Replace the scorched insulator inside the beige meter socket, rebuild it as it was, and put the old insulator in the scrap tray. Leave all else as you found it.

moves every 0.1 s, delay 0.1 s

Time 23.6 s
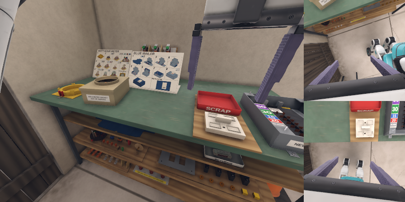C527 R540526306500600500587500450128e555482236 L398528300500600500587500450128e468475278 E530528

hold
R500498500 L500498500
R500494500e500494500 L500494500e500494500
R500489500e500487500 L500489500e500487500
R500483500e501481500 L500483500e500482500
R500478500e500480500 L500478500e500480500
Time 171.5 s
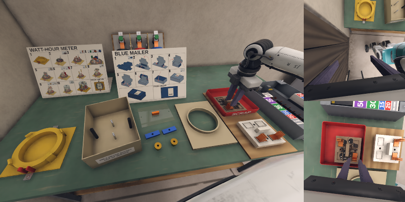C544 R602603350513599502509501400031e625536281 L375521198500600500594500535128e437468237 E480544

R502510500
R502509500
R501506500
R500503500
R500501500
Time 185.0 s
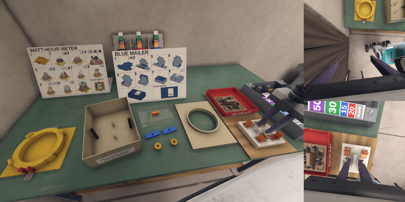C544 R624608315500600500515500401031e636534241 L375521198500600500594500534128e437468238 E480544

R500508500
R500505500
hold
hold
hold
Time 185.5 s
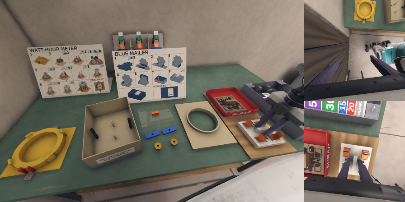C544 R624611315500600500515500401031e636534241 L375521198500600500594500535128e437468238 E480544

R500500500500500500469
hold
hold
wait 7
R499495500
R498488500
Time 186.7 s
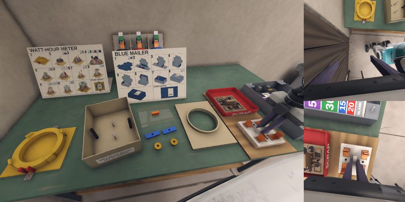C544 R623611314500600500515500401014e635534241 L375521198500600500594500535128e437468237 E480544

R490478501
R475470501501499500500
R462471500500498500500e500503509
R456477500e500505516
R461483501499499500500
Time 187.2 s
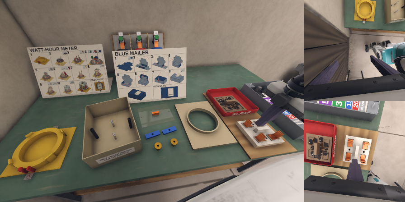C544 R609597315500600501516501401000e636535245 L375521198500600500594500534128e437468238 E480544

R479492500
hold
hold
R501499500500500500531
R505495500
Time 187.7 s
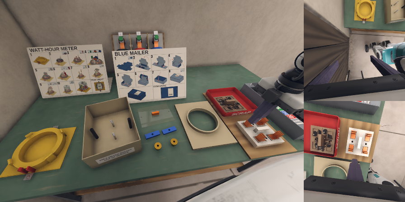C544 R603595315501600500517500401000e635535247 L375521198500600500594500534128e437468238 E480544

R512493500
R524499499500501501500
R534507499
R536515499500501500500
R533520499
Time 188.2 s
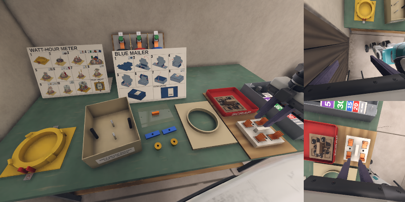C544 R617597315500600500516500401031e636534242 L375521198500600500594500535128e437468238 E480544

R523519499e500501495
R512515500500501500500e500502498
R504509500e500501500
Re500501499
hold
